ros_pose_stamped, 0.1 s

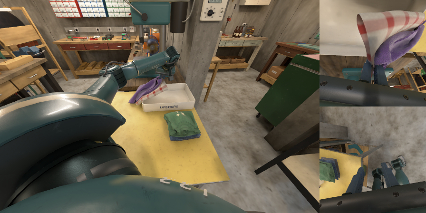R 341 -211 1018, 23 29 -93, -35 -87 -36, 42. L 570 521 1001, 15 50 -85, -76 61 22, 8. Base. Head 45 41. Camera 89 59 1340, 54 53 -66, 70 -71 0
right_pose: {position: {x: 0.3414, y: -0.2111, z: 1.0184}, orientation: {x: -0.963, y: 0.194, z: -0.084, w: 0.170}}
right_gripper: {position: 0.0417}
left_pose: {position: {x: 0.5703, y: 0.5211, z: 1.0008}, orientation: {x: -0.389, y: 0.880, z: 0.205, w: 0.178}}
left_gripper: {position: 0.0081}
base: {forward: 0.0000, left: 0.0000, turn_left: 0.000}
head: {pan: 0.779, tilt: 0.720}

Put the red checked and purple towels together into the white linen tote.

right_pose: {position: {x: 0.3412, y: -0.2109, z: 1.0186}, orientation: {x: -0.963, y: 0.194, z: -0.084, w: 0.170}}
left_pose: {position: {x: 0.5839, y: 0.5080, z: 0.9840}, orientation: {x: -0.390, y: 0.886, z: 0.193, w: 0.160}}
left_gripper: {position: 0.0005}
base: {forward: 0.0001, left: 0.0000, turn_left: -0.001}
